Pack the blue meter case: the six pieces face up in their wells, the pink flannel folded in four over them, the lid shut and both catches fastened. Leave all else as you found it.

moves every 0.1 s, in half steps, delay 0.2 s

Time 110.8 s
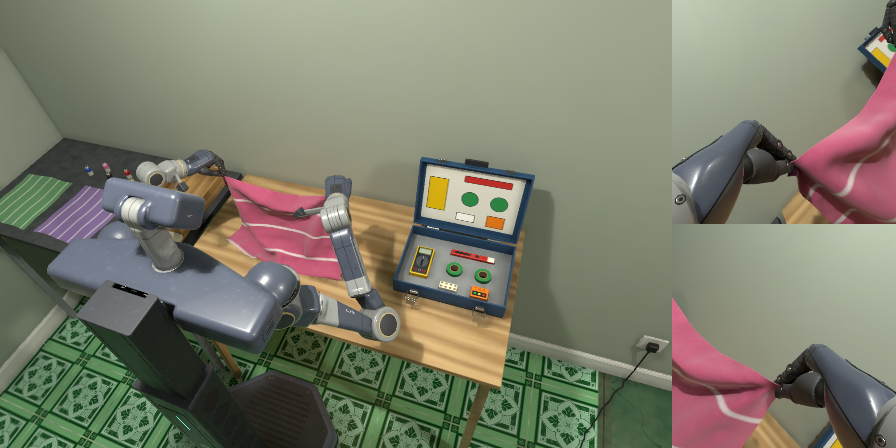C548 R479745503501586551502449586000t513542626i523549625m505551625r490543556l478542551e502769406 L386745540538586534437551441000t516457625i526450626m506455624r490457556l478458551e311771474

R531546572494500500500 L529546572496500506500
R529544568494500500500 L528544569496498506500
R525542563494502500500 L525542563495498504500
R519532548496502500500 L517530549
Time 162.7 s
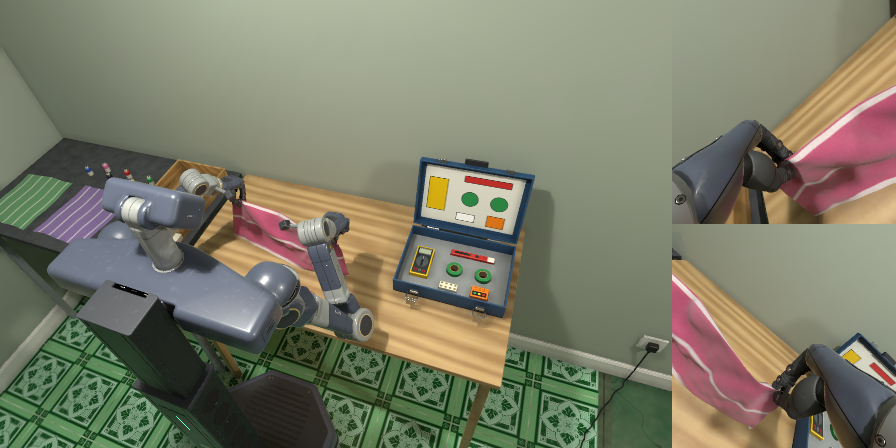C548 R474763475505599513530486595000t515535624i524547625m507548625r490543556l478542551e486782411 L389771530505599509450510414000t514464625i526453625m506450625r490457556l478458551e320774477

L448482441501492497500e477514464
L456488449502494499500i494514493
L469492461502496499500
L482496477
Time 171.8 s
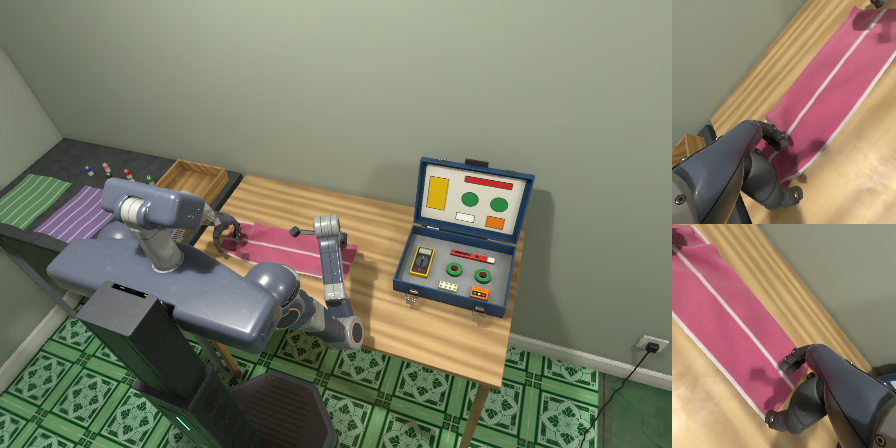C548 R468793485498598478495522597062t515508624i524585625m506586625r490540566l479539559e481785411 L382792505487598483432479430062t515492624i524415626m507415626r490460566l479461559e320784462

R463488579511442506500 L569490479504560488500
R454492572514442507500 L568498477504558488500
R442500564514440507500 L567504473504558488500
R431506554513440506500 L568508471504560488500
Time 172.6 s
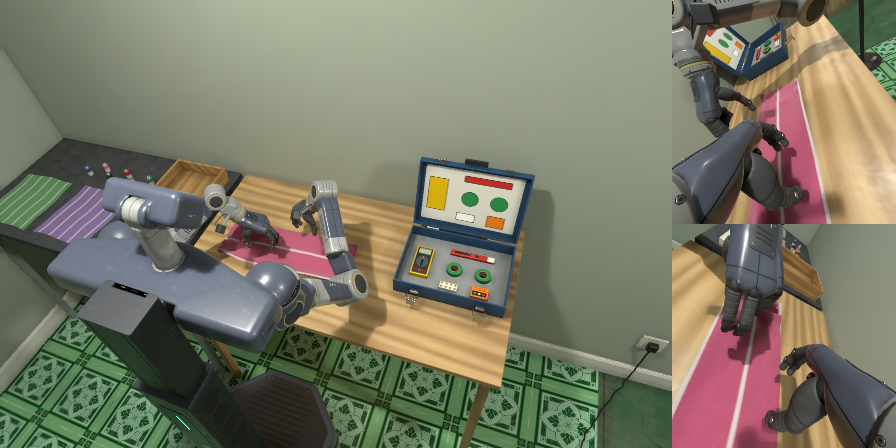C548 R442793514502600494418505557062t515508624i524585625m506585625r490540566l479539559e482771437 L413792495496600498401496513062t515492624i524415626m507415626r490460566l479461559e329778477

R458534513505472502500 L533530485502528495500
R483532505503490501500 L514530492501510497500
R495516498
hold
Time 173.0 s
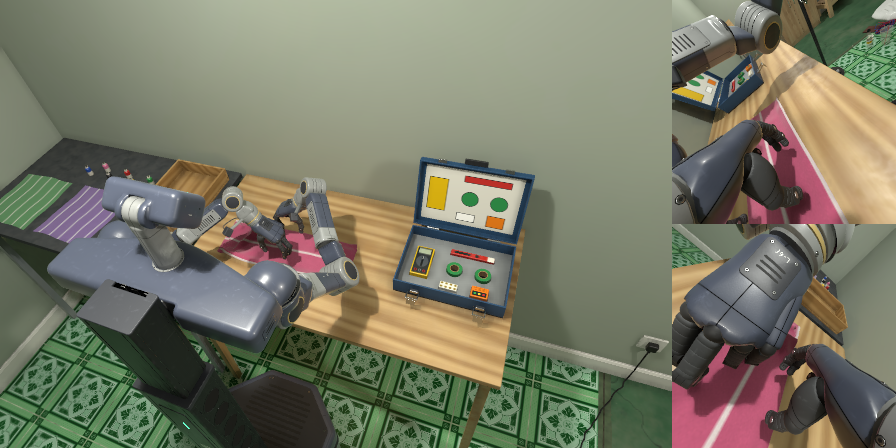C548 R432799519501600499407501536062t515508624i524585625m506585625r490540566l479539559e477769442 L422798492500600500407500537062t515492624i524415626m507415626r490460566l479461559e333777480

L499500498
hold
hold
R495520498500496500500 L499518498500496500500
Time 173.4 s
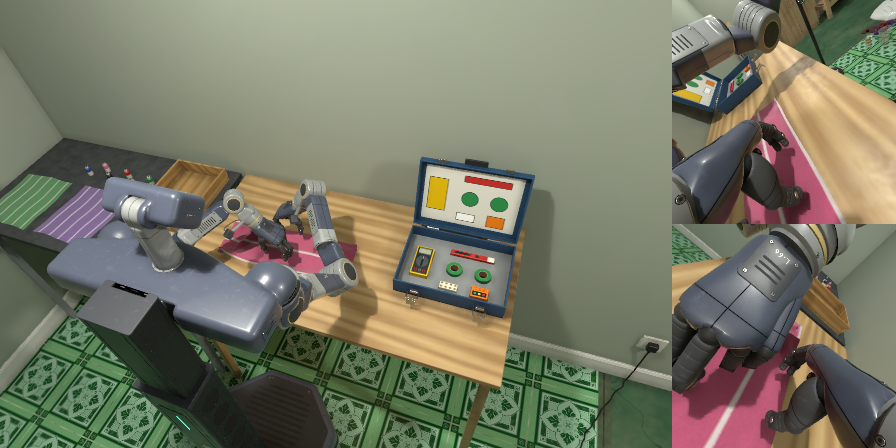C548 R432799519500600499407501536062t515508624i524585625m506585625r490540566l479539559e477769442 L422799492500600500407500537062t515492624i524415626m507415626r490460566l479461559e333778479

R492538497500494500500e497506497 L499536498500494500500
R491538495e499506496 L497538499
R497530497500498500500 L497532499502498499500
R499528496 L499528498
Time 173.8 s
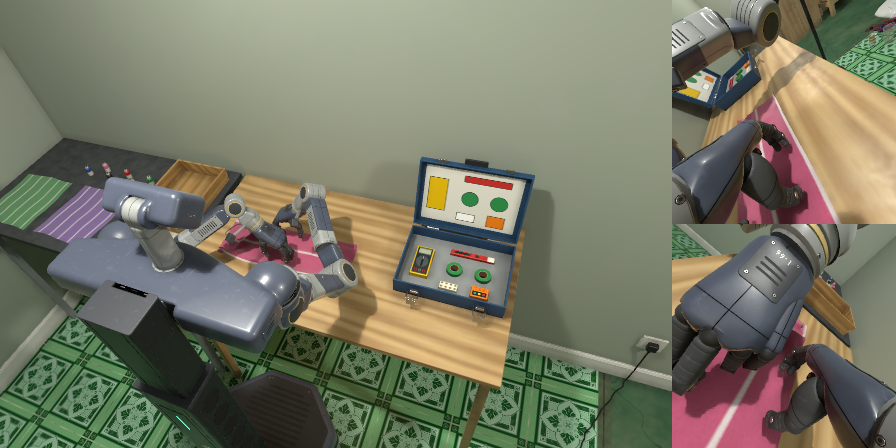C548 R431806518501600499406501534062t515508624i524585625m506585625r490540566l479539559e476770441 L421805492500600500406500534062t515492624i524415626m507415626r490460566l479461559e332780475

R499524496 L499524498500498500500
R499514498 L499514498
Rm500501501
hold
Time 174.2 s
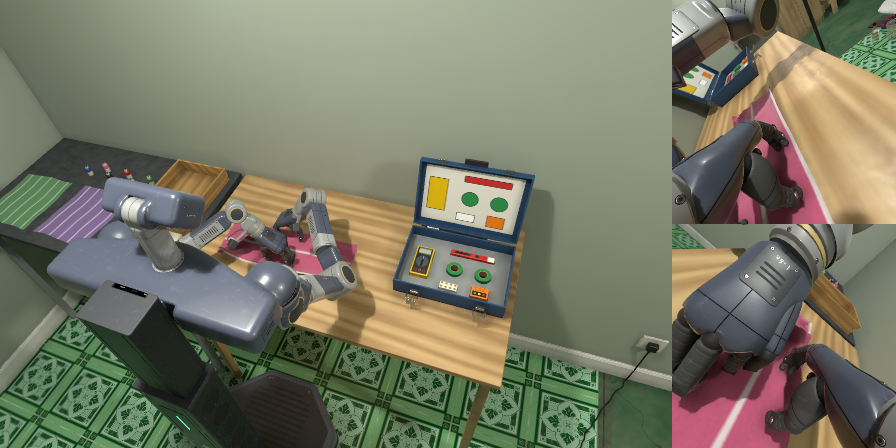C548 R430809518500600500406500533062t515508624i524585625m506584625r490540566l479539559e476771440 L421809492501600500406501533062t515492624i524415626m507415625r490460566l479461559e332782472

Rt500501500 Li500499500m500499500
Rt500505500i500497500m500497501 Lt501495500i500503500m500503500
R501510497t500506500i500495500m500495501 Lt501494500i500505500m500505500
R501506497499500498500i500495500
Rt500506500i500495500m500495500 Lt500495500i500505500m500505500
Rt500505500i500495500m500495500 L499504498t500495500i500505500m500505500
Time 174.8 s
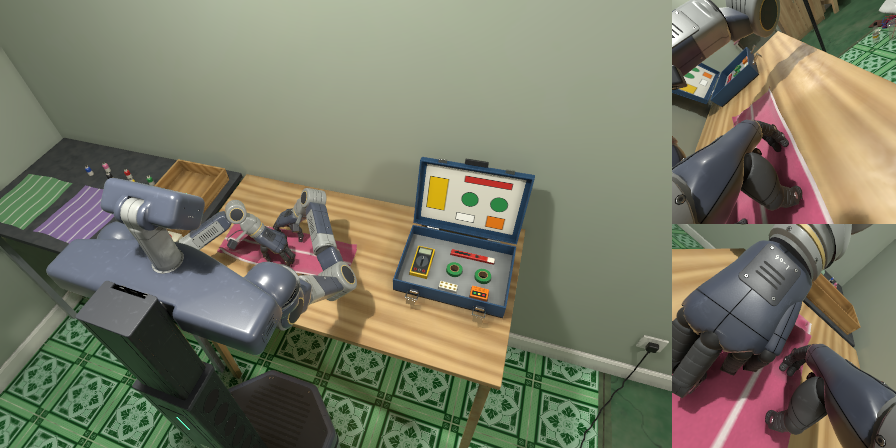C548 R430809518500600500406500533057t515510624i524582625m507582625r490540566l479539559e476772440 L421809492501600500406501533057t515490624i524418626m507418625r490460566l479461559e332782473

Rt500505500i500495500m500495500 Lt500495500i500505500m500505500
Ri500495500m500496500 Lt500495500i500505500m500505500
Rt500505500i500495500m500496500 Li500505500m500505500
Ri500495500m500496500 Lt501496500i500505500m500505500
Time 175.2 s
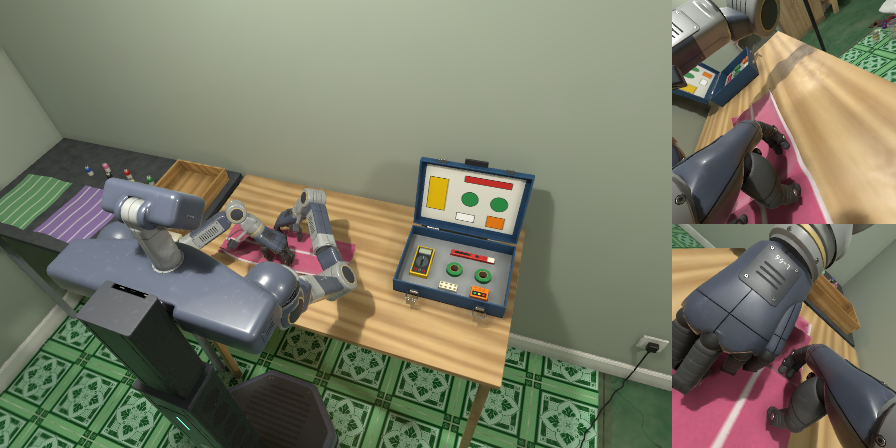C548 R430809518500600500406500533048t515514624i524577625m507577625r490540566l479539559e476772440 L422809492501600500406501533049t514486624i524422626m507423625r490460566l479461559e332782473

Rt500505500i500495500m500496500 Lt501495500i500506500m500505500
Ri500495500m500496500 Li500506500m500505500
Rt500505500i500495500m500496500 Lt500495500i500506500m500505500
Rt500505500i500495500m500496500 Lt500495500i500506500m500505500
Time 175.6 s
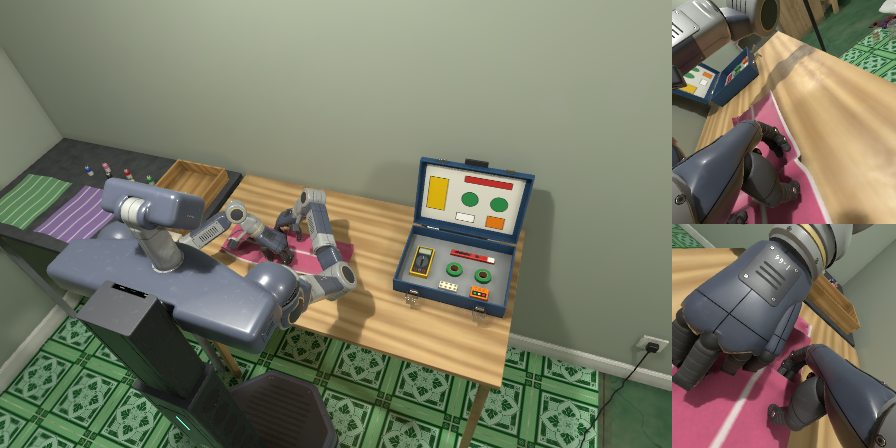C548 R430809518500600500406500533040t515517624i524573625m507572625r490540566l479539559e476772440 L422809492501600500406501533040t515483624i524428626m507429625r490460566l479461559e332782473

Rt500505500i500495500m500496500 Lt500495500i500506500m500505500
Rt500505500i500495500m500496500 Lt501495500i500506500m500505500
Rt500505500i500495500m500496500 Lt501495500i500506500m500505500
Rt500505500i500495500m500496501 Lt501494500i500506500m500505500
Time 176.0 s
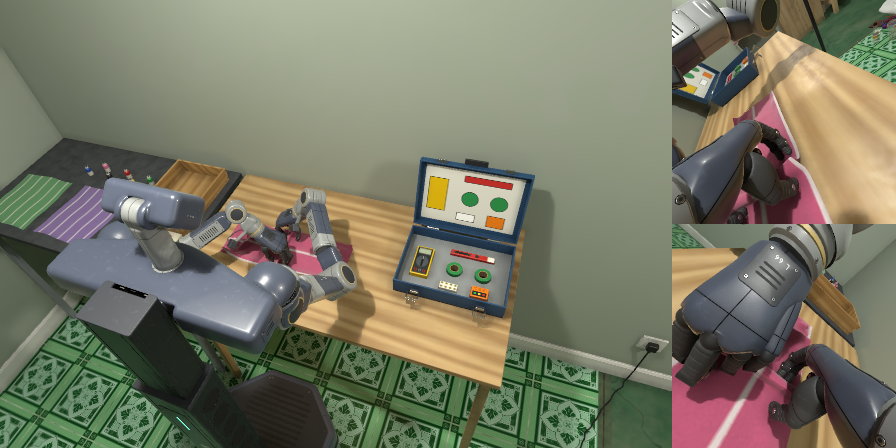C548 R430809518500600500406500533032t515521624i524568625m507567625r490540566l479539559e476771440 L422809492501600500406501533030t514479624i524434626m507434625r490460566l479461559e332782473

Rt500506500i500495500m500496501 Lt500494500i500506500m500506500
Rt500506500i499494500m500495500 Lt500494500i500506500m500506500
Rt499506500i499494500m500494500 Lt500494500i500507500m500506500
Rt499507500i500494500m500494500 Lt500494500i500507500m500506500
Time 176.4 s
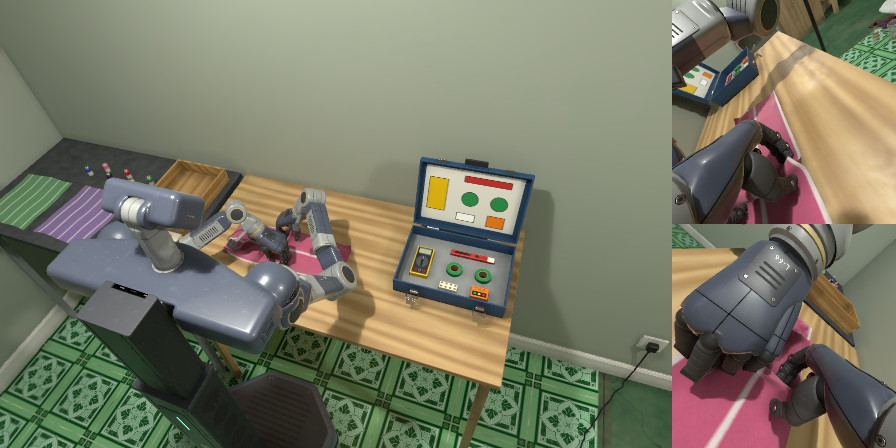C548 R430809518500600500406500533022t516525625i524562626m507563626r490540566l479539559e476771440 L422809492501600500406501533018t515474625i524441626m507440626r490460566l479461559e332782473

Rt499507500i500494500m500494500 Lt501493499i499507499m500506499
Rt499507500i500493500m500494500 Lt501492499i499507498m499507499
Rt499508499i500493499m500494499 Lt501496499i499504499m499502499
Rt499508499i500492498m500494499 Lt502487496i498505498m499506497r500500499l500500499
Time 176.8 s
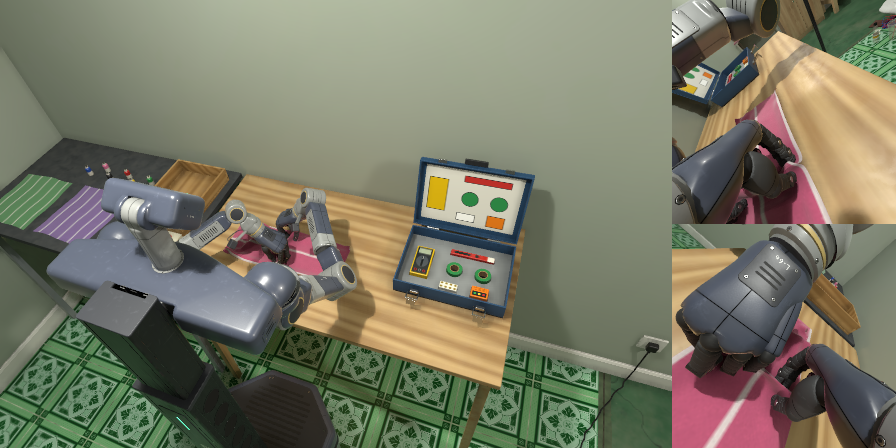C548 R430809518500600500406500533009t516531625i524556626m507555626r490540566l479539559e476771440 L422809492501600500406501533008t514470625i524450626m507445626r490460566l479461559e332782473

Rm500494499 Lt503476492i497510496m499511494r500500497l500500497
Rt500507498i499497499m499498499 Lt505468487i496514493m499515492
Rt501519494i496491497m498492496r500500498l500500499 Lm499512493r500500497l501499497
Rt503530488i495486495m498487493r500500497l500500497 L499504498r500500497
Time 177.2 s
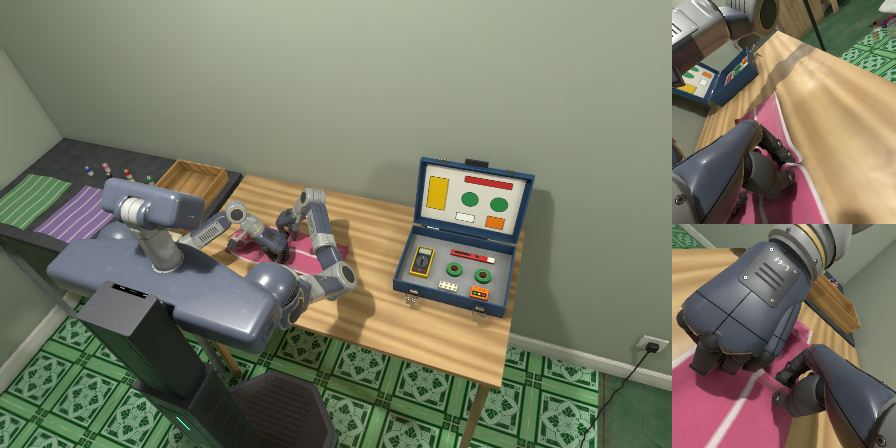C548 R430809518500600500406500533002t515534626i525551626m507551626r490540566l479539559e476771441 L422809492501600500406500533000t513466624i523452625m506450624r490460564l479461557e332782473

Rt504534485i495484493m498485491r500500497 Li497515493l501499498
Rr500500497l501501497 Lm500511494r500500497l500500498
Ri495484493r500500497 Li497516493l500500498
R502502499r500500497l501501498 L499498498m499512494r500499497l500500498
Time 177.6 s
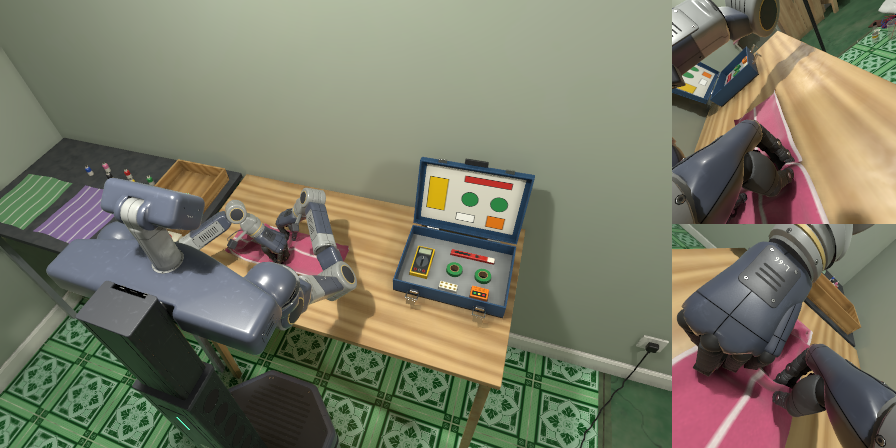C548 R430809518501600500406501533000t515535625i523550626m507550625r490540563l479539556e476771440 L421809492501600500406501533000t513465624i522451625m505450624r490460561l479459554e332782473

R502480499503500501500i497483492r500500497l500500498 L500476500501502502500t505470487i496516492l500499498
R503450501507500501500l500500498 L501446502503502503500t505469487m498512493r500499498
R501418504509502501500r500501497l500500498 L501416502505502502500r500499498l500499499
R499398503511502500500l500501498 L501398502507502501500e511450560
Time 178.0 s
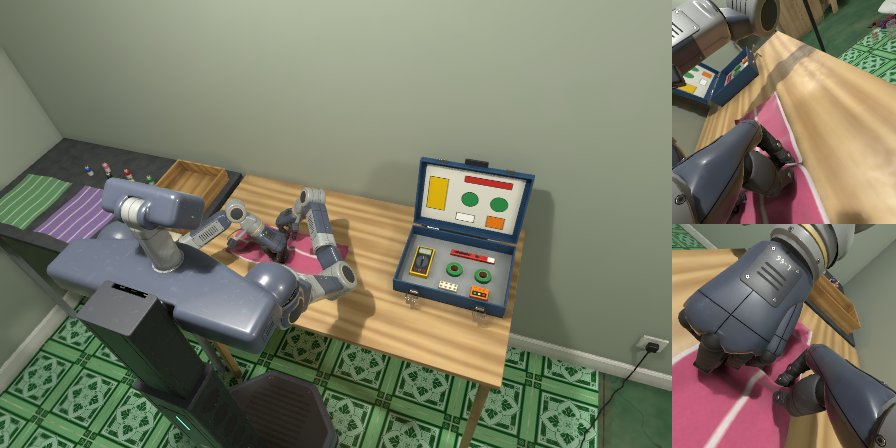C548 R430806519500600501406500533000t515535625i522551626m508550625r490540559l479540553e477771441 L421806493500600500406500534000t513466624i523452625m504450624r490459558l478459552e333780476

R500390504512502502500 L502392506508500503500r500499499e516438567
R502392510512502502500r499501499l500501499 L502390510508500503500r500498499
R502392516512502502500 L504392516506502504500
R502394521512502502500r500501499 L504394522506502504500
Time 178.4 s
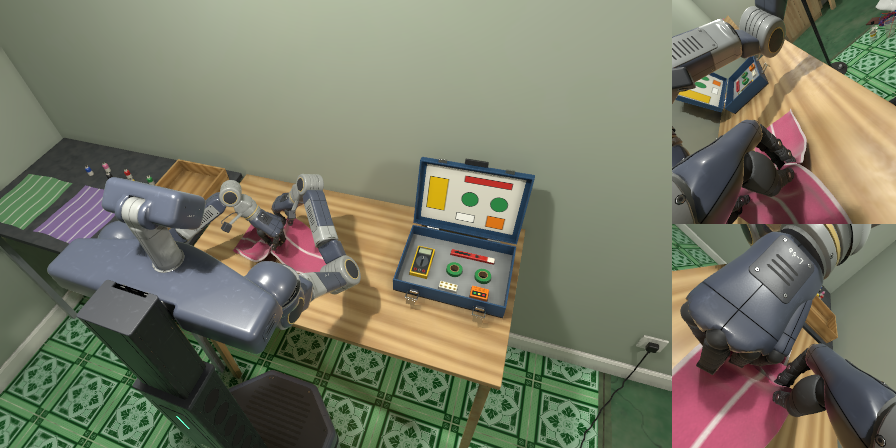C548 R430784520499600510406496534000t515536625i522551626m508550625r490541557l479541551e479764445 L422783494498600506406496534000t513465624i524452625m504450625r490458556l478458551e336768489

R504396526512502502500r500502499e507440534 L503394529508502503500
R504396531513502501500e505434535 L503396533508502503500
R503398535513502501500 L504398537506502504500
R505402539512502502500 L504402542506502504500e523414532
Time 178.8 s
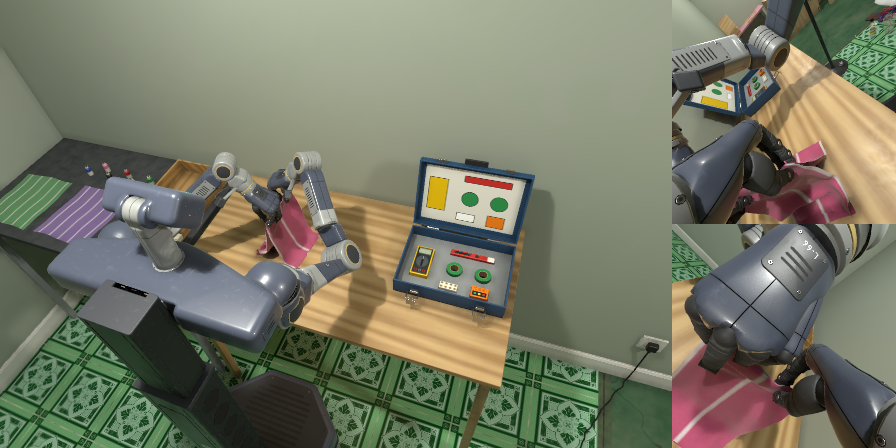C548 R431761527498598518407492535000t515536625i522551626m508550625r490543556l478542551e481752452 L422760500495599512407491535000t513465624i524452625m504450625r490457556l478458551e343751500

R506408543512502502500 L505408545507502501500e510404526
R506420541511502500500 L504418543507500501500e505410517
R503440529509500501500 L502438532505500502500e510436509
R502460516506500500500 L501462519
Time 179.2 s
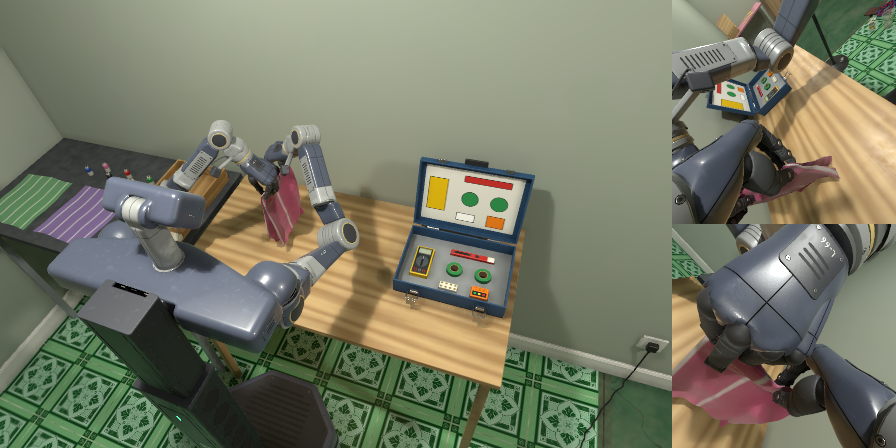C548 R432740536498596527407488536000t515536625i522551626m508550625r490543556l478542551e478737459 L423739510493598516407488536000t513465624i524452625m504450625r490457556l478458551e346731506

R503482507 L501482508
hold
hold
hold
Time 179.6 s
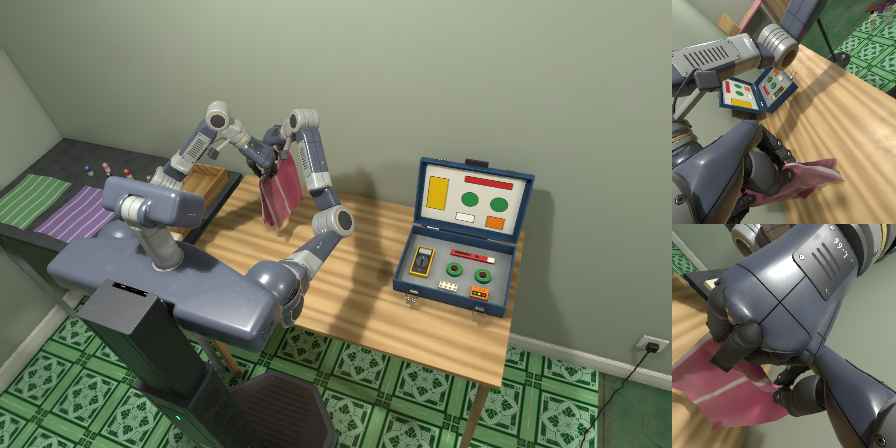C548 R433733540498595530407487535000t515536625i522551626m508550625r490543556l478542551e477733460 L424732515492598517408486536000t513465624i524452625m504450625r490457556l478458551e347726507

hold
hold
B500498500
B499492500
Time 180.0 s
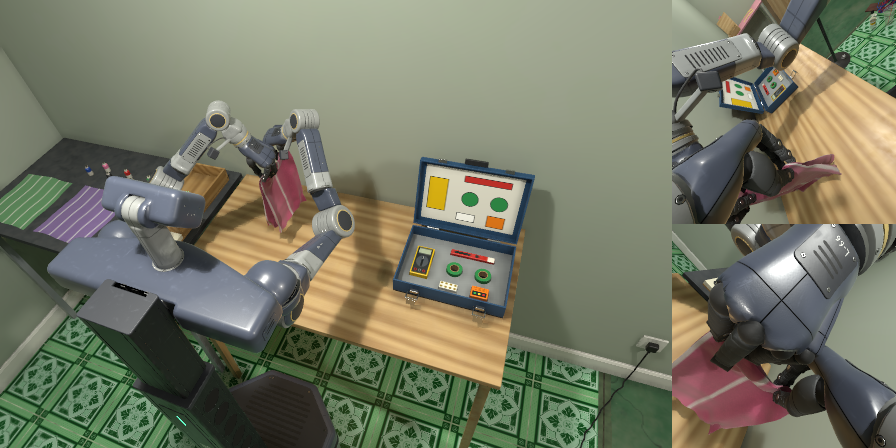C548 R433733540498595530407487535000t515536625i522551626m508550625r490543556l478542551e477733460 L424732515492598518408486536000t513465624i524452625m504450625r490457556l478458551e347726507

B499484500
B499475500
B498466500
B497458500
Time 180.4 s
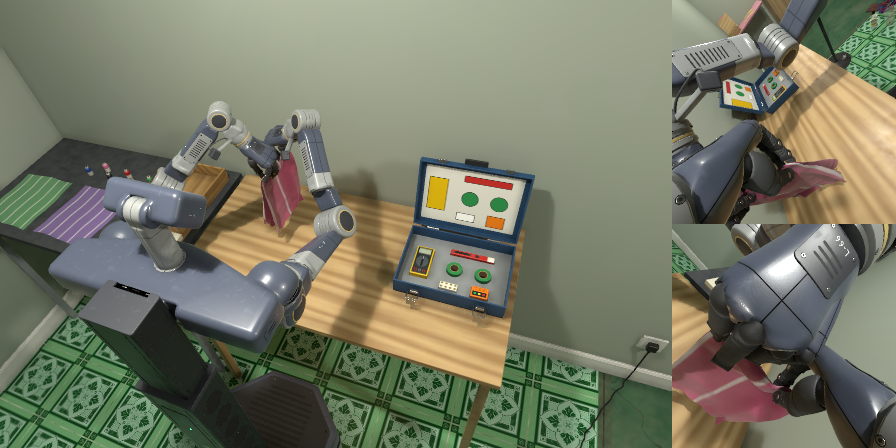C548 R436733538498595530407487535000t515536625i522551626m508550625r490543556l478542551e483733457 L427732513493598517408487536000t513465624i524452625m504450625r490457556l478458551e353726504

B496452499
B496447499
B496442500
B496437500
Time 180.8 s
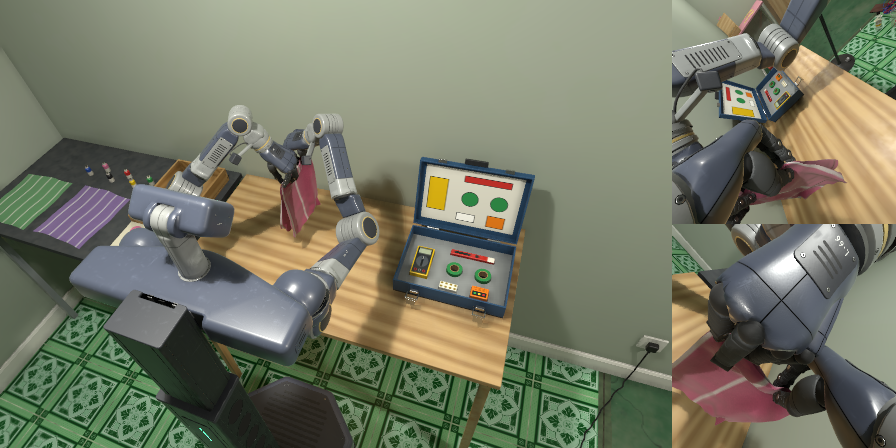C548 R455733530498595530408487536000t515536625i522551626m508550625r490543556l478542551e502733448 L446732504493598518408486536000t513465624i524452625m504450625r490457556l478458551e372726495

B496434499
B496432499
B495431500
B495432500
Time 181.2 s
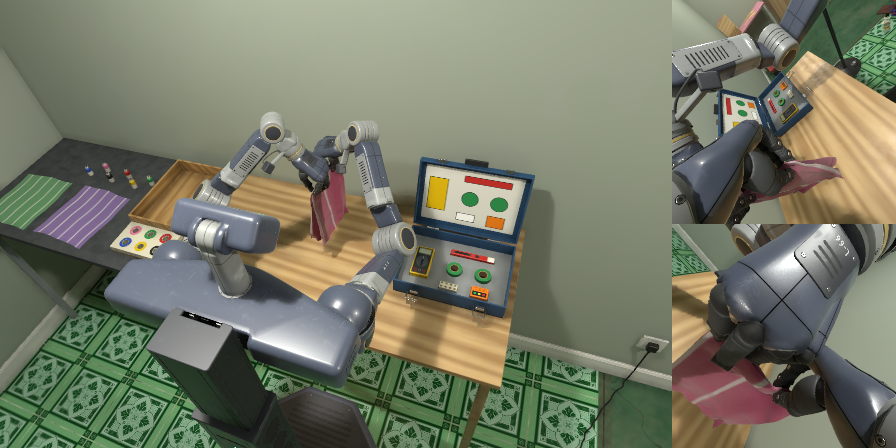C548 R480733518498595530408487536000t515536625i522551626m508550625r490543556l478542551e528733436 L471732492493598518408487536000t513465624i524452625m504450625r490457556l478458551e398726483

B495433499
B496435499
B496439500
L499500498 B496444500
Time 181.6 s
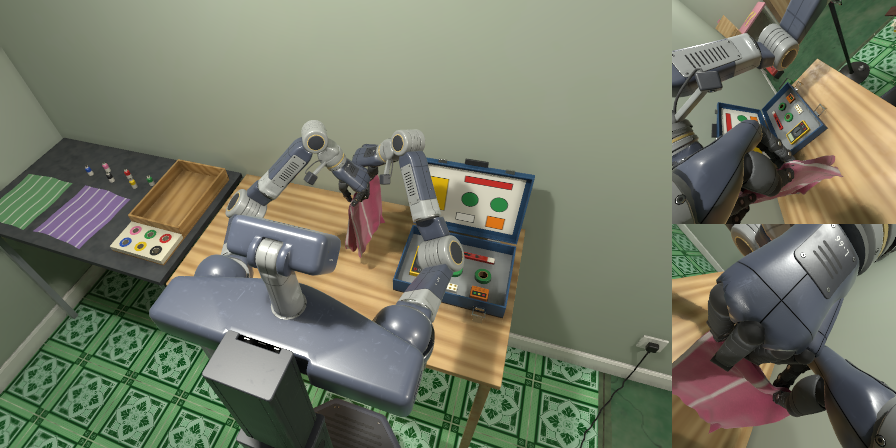C548 R508733504498595530408487536000t515536625i522551626m508550625r490543556l478542551e555733423 L499732479492598518408486536000t513465624i524452625m504450625r490457556l478458551e425726470

B497449499
B497455499
B497463500
B498471500
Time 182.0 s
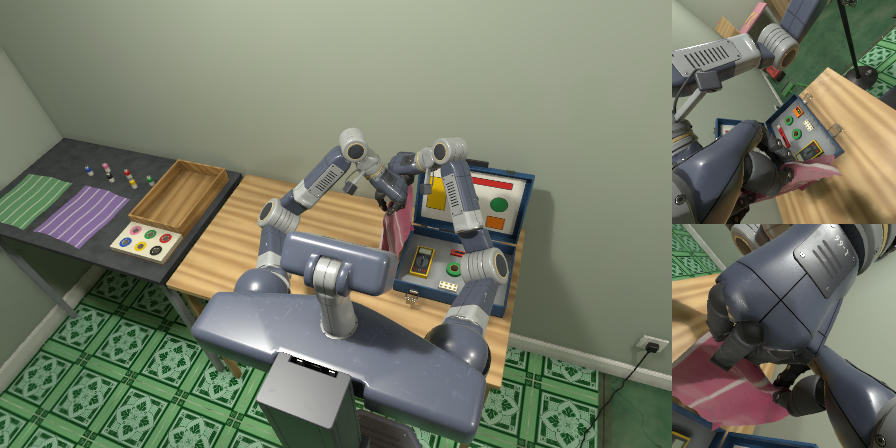C548 R531733494498595530408487536000t515536625i522551626m508550625r490543556l478542551e576733413 L521732468492598518408486536000t513465624i524452625m504450625r490457556l478458551e446726460

B499479500
B499487500
hold
hold
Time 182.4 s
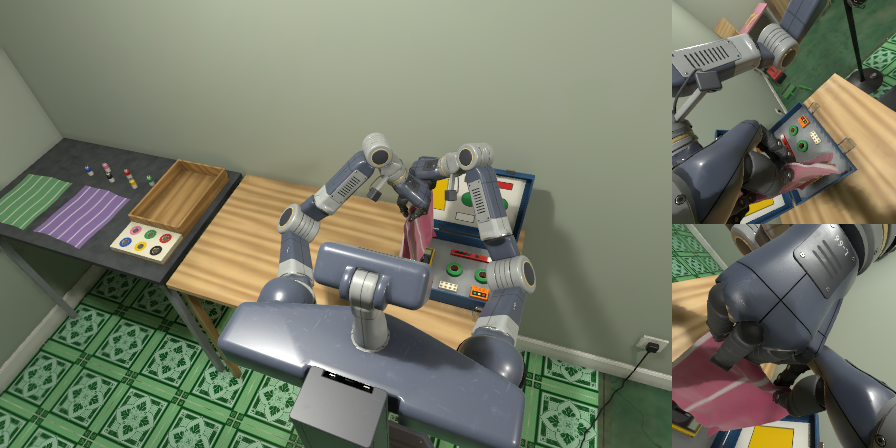C548 R541733488498595530408487536000t515536625i522551626m508550625r490543556l478542551e585733408 L532732463492598518408486536000t513465624i524452625m504450625r490457556l478458551e455726455

B500500500
hold
R496512502 L496512502
R487532512 L487532512
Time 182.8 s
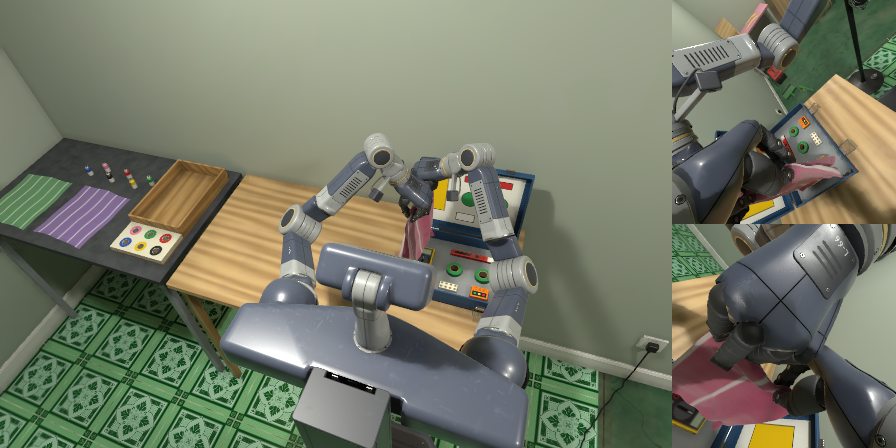C548 R541733488498595530408487536000t515536625i522551626m508550625r490543556l478542551e585733408 L531732463493598518408487536000t513465624i524452625m504450625r490457556l478458551e455726455

R479550517 L477550518
R477560518 L475562519
R497564508 L491566510499500498500
R523560493500502496500 L516562496498500496500
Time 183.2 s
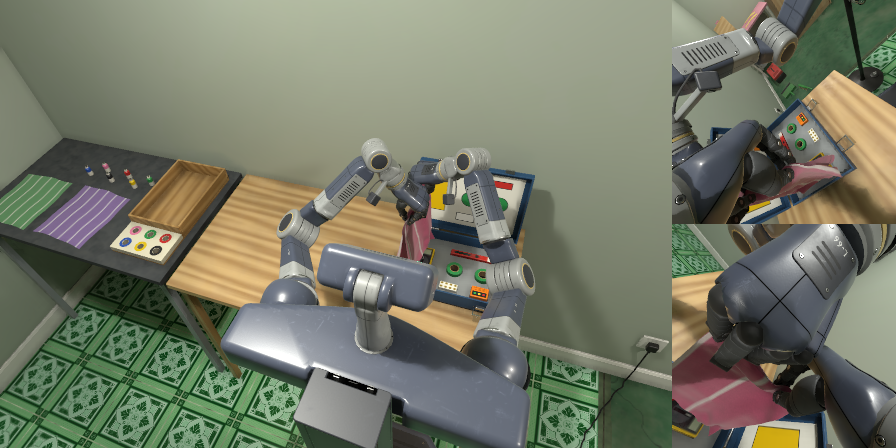C548 R538741491498595530408487536000t515536625i522551626m508550625r490543556l478542551e582738408 L528740466493598518408486536000t513465624i524452625m504450625r490457556l478458551e451734454

R546554479499500492500 L542556481499500492500e507538491
R560552473496500491500 L560554473498500490500
R567554473496500491500 L566554471496500491500
R567556473496500491500 L567556473496500491500
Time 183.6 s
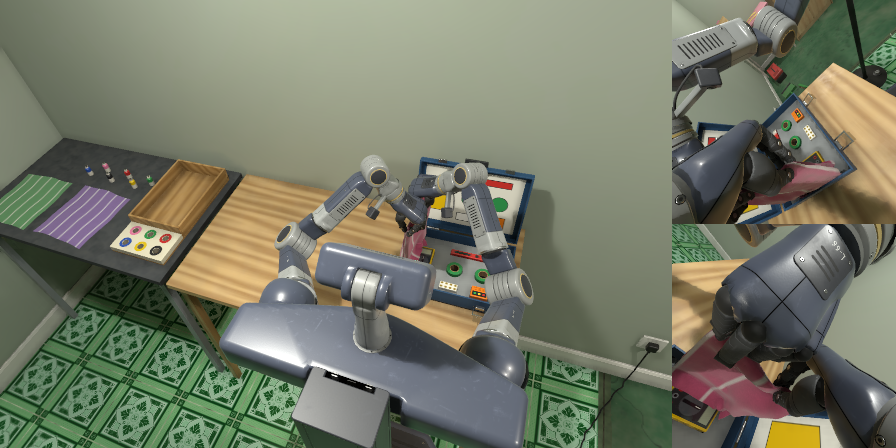C548 R544754490502596529407491536000t515536625i522551626m508550625r490543556l478542551e586746404 L534754465497599516407491536000t513465624i524452625m504450625r490457556l478458551e452743452

R565556474497500493500e532528467 L565556474497500493500
R564556472497500493500 L564556472497500493500
R564558472497500493500 L564558472498500490500
R562558472496500491500 L565560474498500490500e530530483
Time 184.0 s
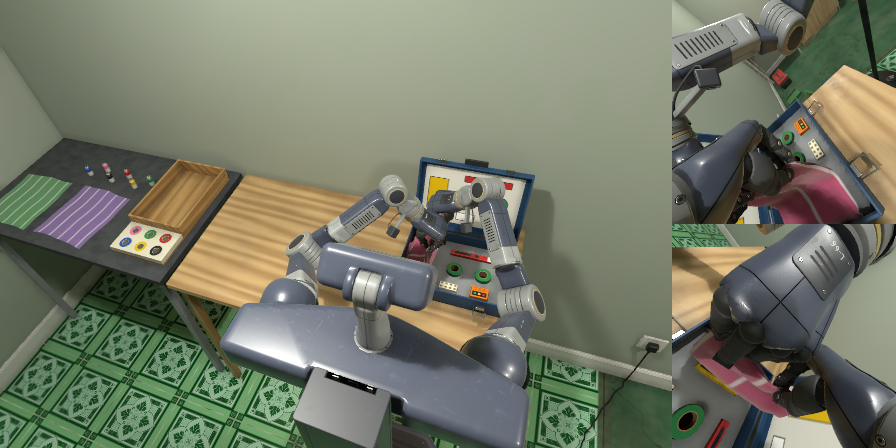C548 R559767484508596527407498537000t515536625i522551626m508550625r490543556l478542551e593753396 L549767459503599513407498537000t513465624i524452625m504450625r490457556l478458551e459751449

R561558475496500491500 L563560474498500490500e529528482
R559560476496500491500 L559560476498500490500e528530480
R553558476496500491500 L553556476496500491500e526528479
R544550480497500493500 L544552480496500491500
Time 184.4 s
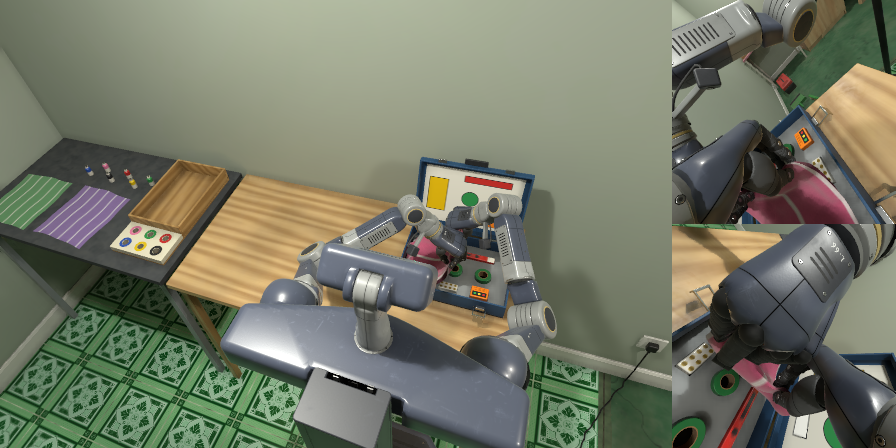C548 R573780479514596524407505537000t515536625i522551626m508550625r490543556l478542551e597759389 L563780454509599511407505537000t513465624i524452625m504450625r490457556l478458551e466758445

R537544485497500493500 L536546483499500492500
R531544487497500493500 L531544485499500492500
R525540488498500494500 L528542489
R523536488498500494500 L522536491498500494500
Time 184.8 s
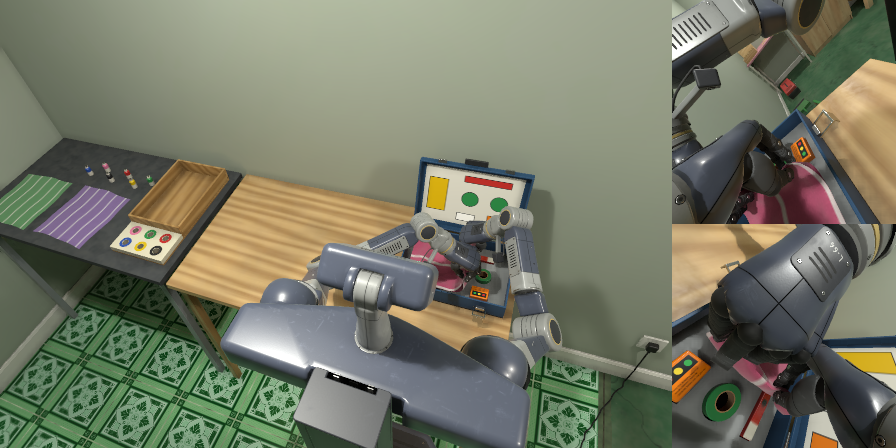C548 R583792475520596522407511536000t515536625i522551626m508550625r490543556l478542551e598762385 L573792450515598509408511537000t513465624i524452625m504450625r490457556l478458551e470763441

R516524491 L514522492
L504510494
hold
L497498499
